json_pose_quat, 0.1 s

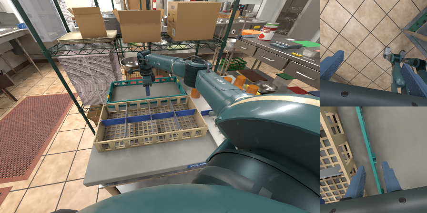R 609 -384 88, 0 -1 -100, 86 -50 1, 32. L 374 433 257, 0 0 -100, 0 -100 0, 110. Base. Head -40 42. Camera 94 -53 517, 57 -48 -67, -64 -77 0
{"right": {"position": [0.609, -0.384, 0.088], "rotation": [0.003, 0.867, 0.499, 0.000], "gripper": 0.032}, "left": {"position": [0.374, 0.433, 0.257], "rotation": [0.000, 1.000, 0.001, 0.000], "gripper": 0.110}, "base": [0.000, 0.000, 0.000], "head": [-0.693, 0.732]}

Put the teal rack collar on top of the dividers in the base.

{"right": {"position": [0.610, -0.383, 0.085], "rotation": [0.003, 0.867, 0.499, 0.001]}}
